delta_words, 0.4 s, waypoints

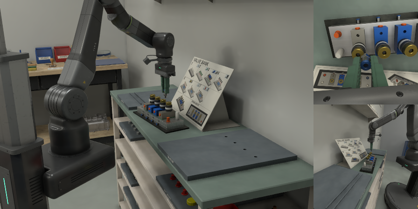R 28 386 1564, 0 100 -1, -46 1 89, 16. Base. Camera 548, -1 28 96, 100 3 0

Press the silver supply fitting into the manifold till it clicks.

R left 87 down 1 away 123 tipaway 0 close 16 B500500500
